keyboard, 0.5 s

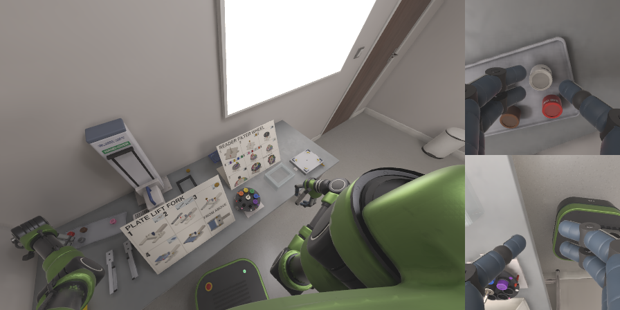R 350 751 342, -15 99 2, 48 9 -87, 32, tips 0 -25 146, 12 24 146, -12 24 146. L -807 839 158, 0 100 0, -100 0 2, 32, tips 0 25 146, 12 -24 147, -12 -24 147. Base. Camera 1678, 0 77 64, 100 0 0

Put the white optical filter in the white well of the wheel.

L> f5 w1
